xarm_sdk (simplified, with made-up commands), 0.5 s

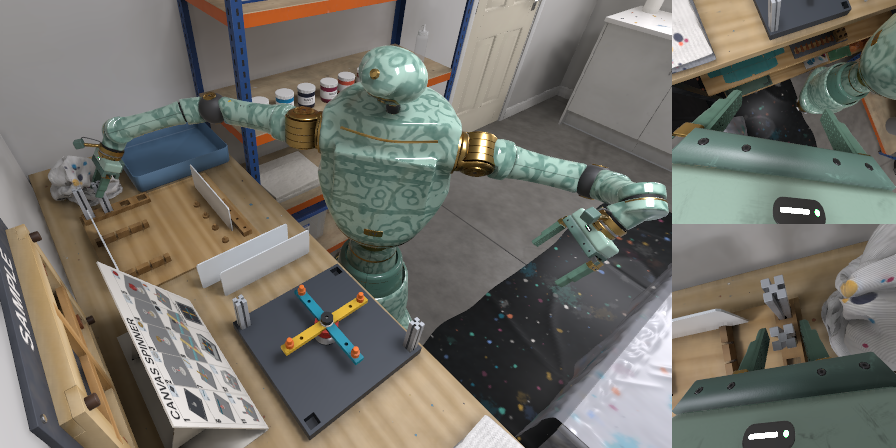R 230 -876 111, 43 -37 -83, -64 -77 1, 44. L 360 411 274, 15 -54 -83, -96 -27 1, 110. Base. Camera 1060 34 934, -72 -12 -68, -21 98 4
right.set_servo_cartesian([229.9, -875.7, 111.2, 179.2, -34.2, -39.2])
right.set_gripper_position(338)
left.set_servo_cartesian([360.5, 410.9, 274.2, 179.4, -34.2, -73.9])
left.set_gripper_position(850)
base.move(0.0, 0.0, 0.0)

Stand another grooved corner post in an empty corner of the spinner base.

right.set_servo_cartesian([230.5, -875.9, 119.5, 179.7, -34.1, -39.5])
right.set_gripper_position(137)
left.set_servo_cartesian([360.6, 411.0, 274.1, 179.4, -34.2, -73.9])
base.move(0.0, -0.1, 0.0)
